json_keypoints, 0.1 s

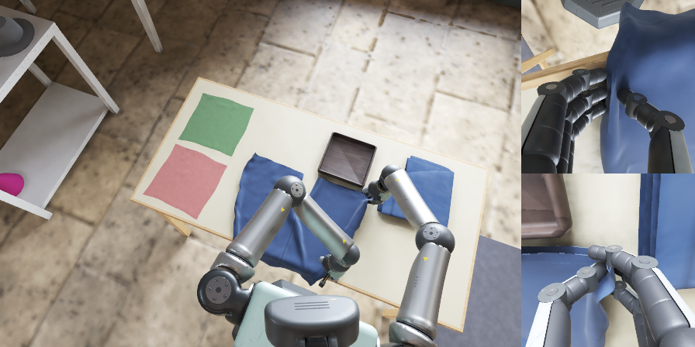R 662 -136 39, 0 5 -100, 0 -100 -5, 0, tips 0 -9 142, 23 -12 140, 0 6 148, -23 -7 142. L 316 -62 19, 0 0 -100, 34 94 0, 10, tips 0 20 145, 23 -11 147, 0 -8 147, -23 -8 147. Base. Camera 82 90 1443, 34 17 -93, 37 -93 -3
{"right": {"points": [661.0, -141.5, 158.6, 661.6, -125.9, 39.2, 661.5, -145.9, 38.2], "thumb": [0.0, -9.3, 142.3], "index": [23.0, -11.6, 140.3], "middle": [0.0, 6.4, 148.1], "ring": [-23.0, -6.8, 142.4]}, "left": {"points": [316.4, -62.4, 139.2, 321.5, -47.9, 19.2, 311.1, -76.3, 19.1], "thumb": [0.0, 19.5, 145.2], "index": [23.0, -11.2, 147.0], "middle": [0.0, -8.4, 146.8], "ring": [-23.0, -8.1, 146.9]}, "base": [0.0, 0.0, 0.000]}

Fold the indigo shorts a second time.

{"right": {"points": [661.4, -141.6, 158.4, 662.0, -126.1, 39.0, 661.9, -146.1, 38.1], "thumb": [0.0, 6.1, 133.8], "index": [23.0, -11.8, 140.3], "middle": [0.0, -12.1, 139.7], "ring": [-23.0, -9.3, 140.3]}, "left": {"points": [316.4, -62.9, 137.2, 320.4, -50.7, 17.1, 311.3, -75.9, 17.2], "thumb": [0.0, 20.8, 145.3], "index": [23.0, -5.2, 147.1], "middle": [0.0, -3.4, 146.8], "ring": [-23.0, -2.1, 146.9]}, "base": [0.0, -0.1, 0.000]}
